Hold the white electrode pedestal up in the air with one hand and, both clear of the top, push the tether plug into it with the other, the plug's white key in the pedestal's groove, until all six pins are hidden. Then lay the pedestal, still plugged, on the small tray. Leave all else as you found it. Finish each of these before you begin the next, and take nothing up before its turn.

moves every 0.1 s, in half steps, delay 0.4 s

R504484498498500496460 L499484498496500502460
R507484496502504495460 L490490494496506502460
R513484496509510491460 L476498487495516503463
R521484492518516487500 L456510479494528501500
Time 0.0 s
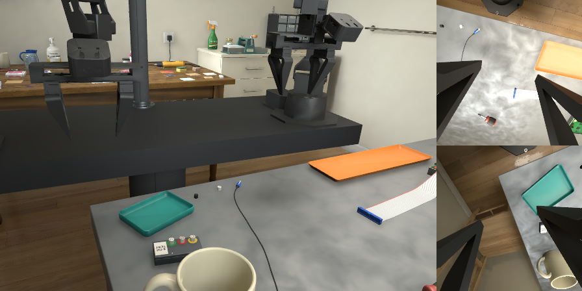C522 R454548374499600500592501540066 L542536414500600501592499540066

R526486489525522483500 L441522471494538501500
R532488488530526480500 L430528468494544501500
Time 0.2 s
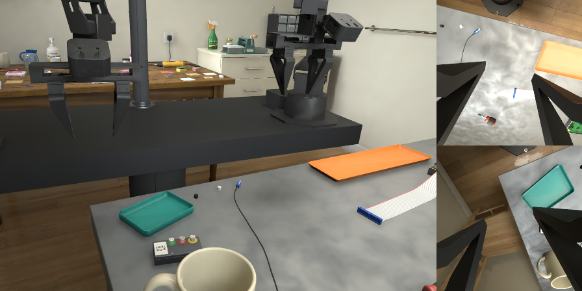C522 R454548374499600500592501540042 L542536414500600501592499540042

R535488489532528479500 L427534465495548503500
R537488488534530479500 L427536465495550503500
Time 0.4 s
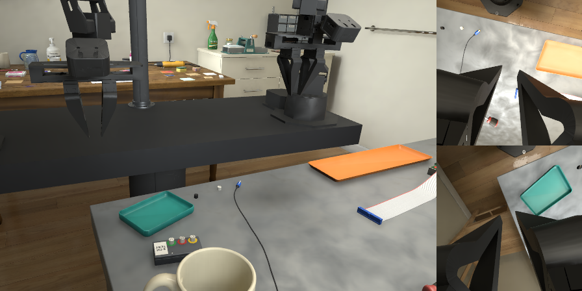C522 R454547374501600503592498538017 L541537414500600501593499536020

R537488488533530477500 L426538463495550503500
R537488488533530477500 L426540463494550501500
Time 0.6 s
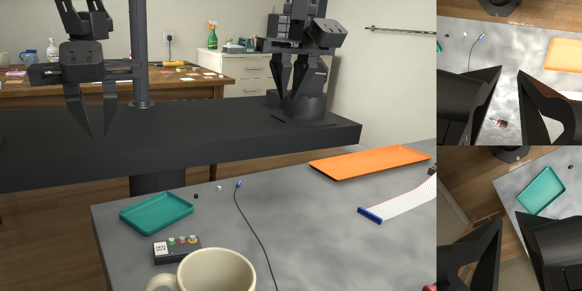C522 R456547374505599510594492533017 L536539412500600501596499527020

R537488488533530477500 L424542464494550501500
R535488489532530479500 L425546466494548501500
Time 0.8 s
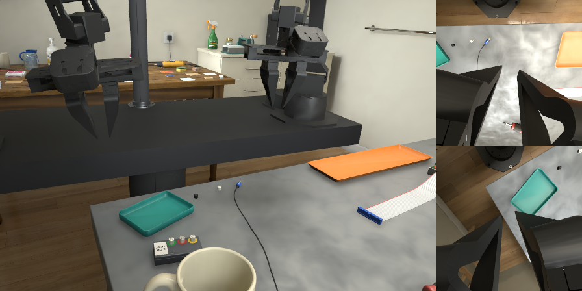C522 R459547373511598518596485525017 L531543410500600501599500514020

R533490490532530479500 L426548468495548503500
R533490490530528480500 L428548469496546502500
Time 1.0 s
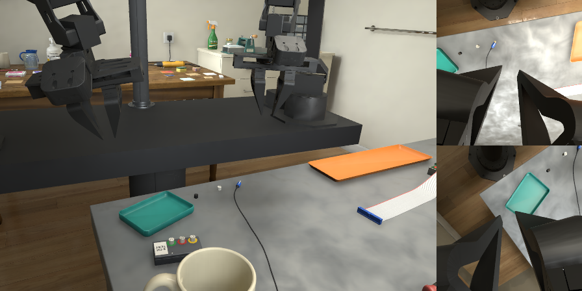C522 R461547373517595526596478516017 L526547407500600500600500500020

R531490491529526481500 L434548471496542502500
R525492492526522485500 L440548474495536503500
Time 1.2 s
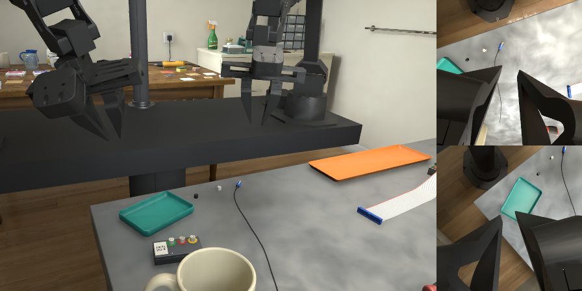C522 R463547373524591533596473506017 L521551405500600500599500487020

R521492494524520486500 L446548478495532503500
R518492496519518488500 L460546482495524503500
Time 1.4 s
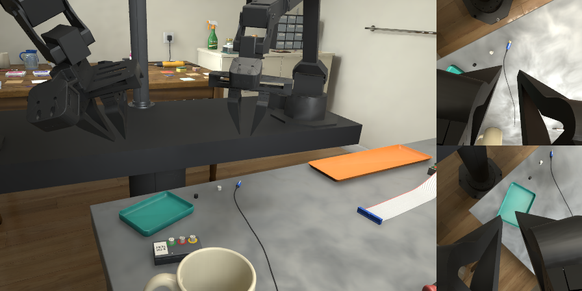C522 R465547372531587539595468496017 L516556403500600500597500474020

R513490496514514488500 L471544487496516502500
R510492497512510492500 L482532491496510502500
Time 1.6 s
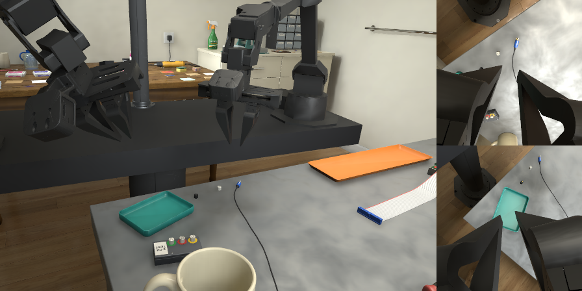C522 R468546372537582543593464488017 L511560402501600500593499463020

hold
hold
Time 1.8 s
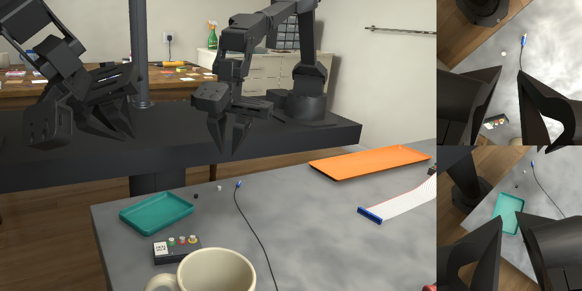C522 R469546372542578546591463481017 L508565400500600500590500455020

R501496497501502497500
hold
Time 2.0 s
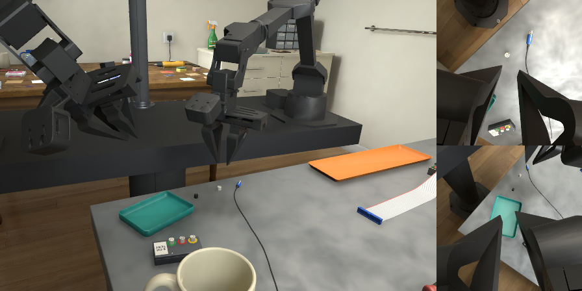C522 R470546371545575548589461476017 L506570400501600500588500452020

L493492495496500502496
L494498496498500501500
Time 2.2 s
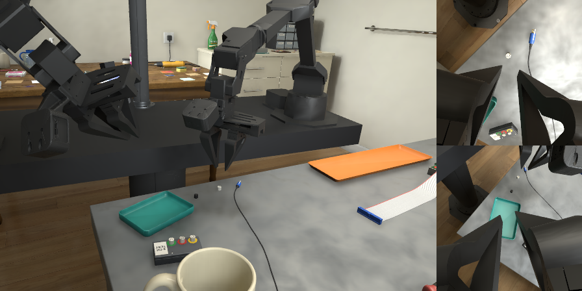C522 R470546371547574549588461474017 L506572400500600500587500451020

L496510500
L496518502499500498500
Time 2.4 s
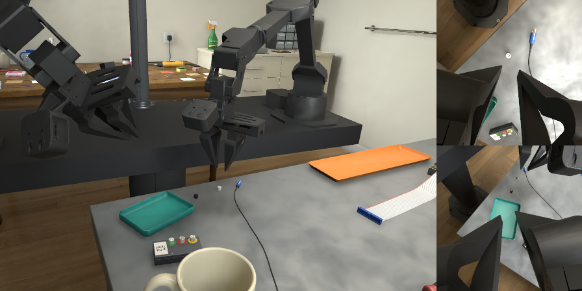C522 R470546371547574549588461474017 L506572400500600500587500451020

L497524504
L498526505
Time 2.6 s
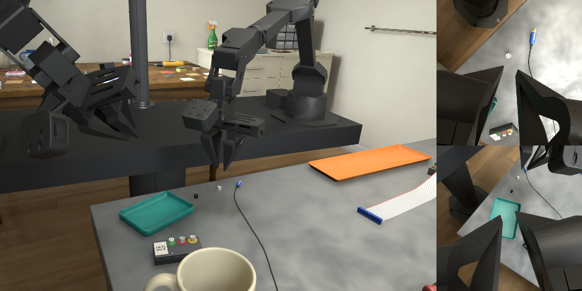C522 R470546371547574549588461474017 L506572400500600500587500451016

L498524505
L498522505
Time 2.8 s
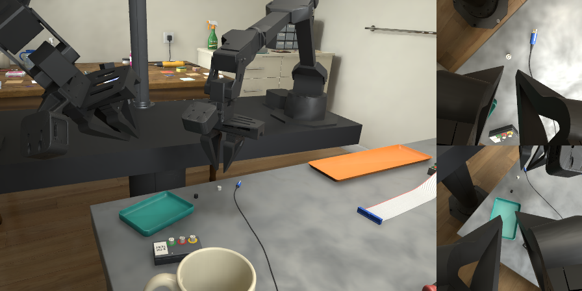C522 R470546371547574549588461474017 L505573400501600500587500451016

L497520504
L497516504499500498500
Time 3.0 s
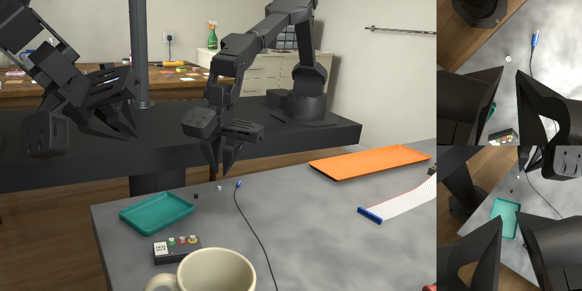C522 R470546371547574549588461474017 L506576400501600500587499451016

L497514504
L497510504
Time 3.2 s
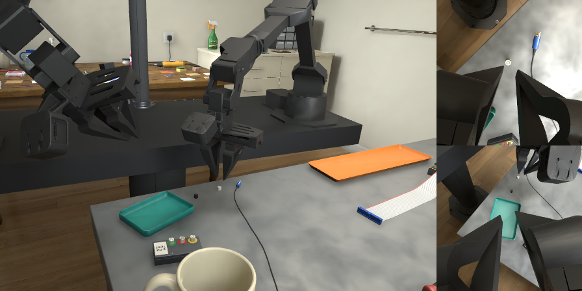C522 R470546371547574549588461474017 L506578401502600501587499451016

L496506502
hold
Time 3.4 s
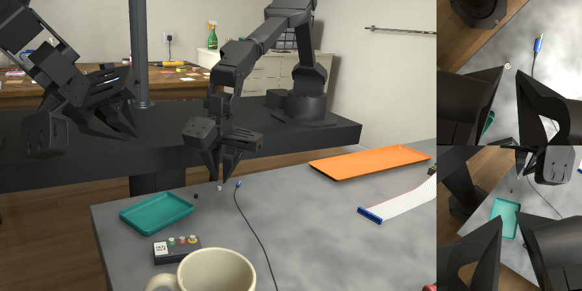C522 R470546371547574549588461474017 L506580401502600501587499451016

L497496499
hold
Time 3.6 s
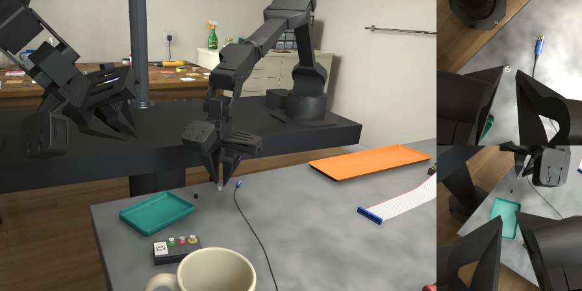C522 R470546371547574549588461474017 L506581401503600501587498451016

hold
L493480495496500504500
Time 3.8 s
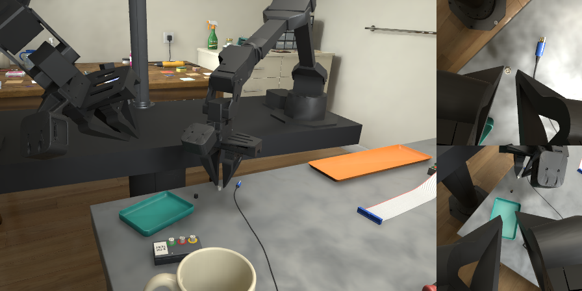C522 R470546371547574549588461474017 L506582401503600501587498451016

L489470492495500507500
L490472494
L490476494
hold
R504492498 L495476494
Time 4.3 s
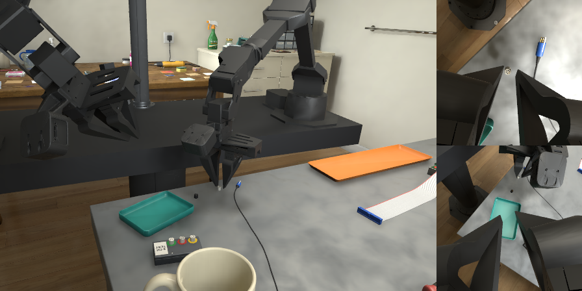C522 R470546371547574549588461474017 L506582401503600501587498451016

hold
hold
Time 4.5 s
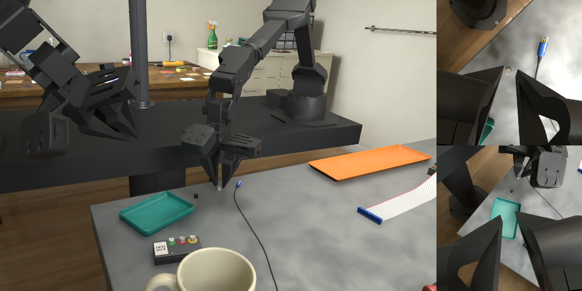C522 R470546371547574549588461474017 L505582402502600501587499451016

L496470493495500503500
L496468493
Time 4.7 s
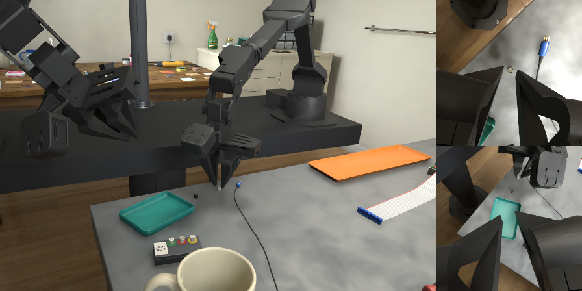C522 R470546371547574549588461474017 L505582401501600501587499451016

L499472494
L499476494
hold
L497476495495500503500
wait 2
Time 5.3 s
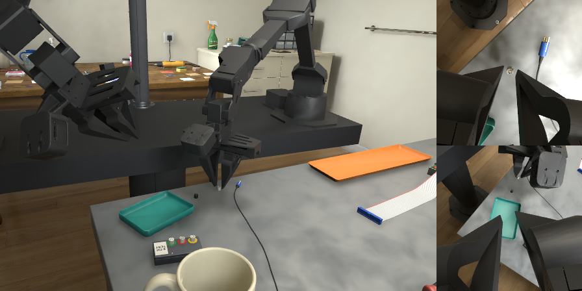C522 R470546371547574549588461474017 L505583401501600501587499451016

L496474493495500503484
hold
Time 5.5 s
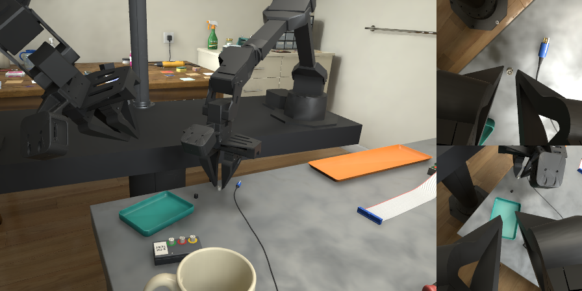C522 R470546371547574549588461474017 L505583402502600501587499451016

hold
hold
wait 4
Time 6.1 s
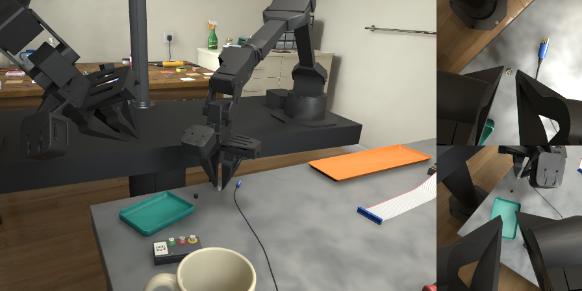C522 R470546371547574549588461474017 L505583402502600501587499451016

R507492496502504495500 L496452488494498505500
R513496496509510491500 L496414482489498510500
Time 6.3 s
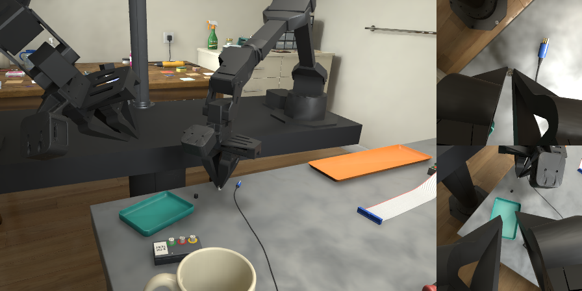C522 R470546371547574549588461474017 L505583402502600501587499451007

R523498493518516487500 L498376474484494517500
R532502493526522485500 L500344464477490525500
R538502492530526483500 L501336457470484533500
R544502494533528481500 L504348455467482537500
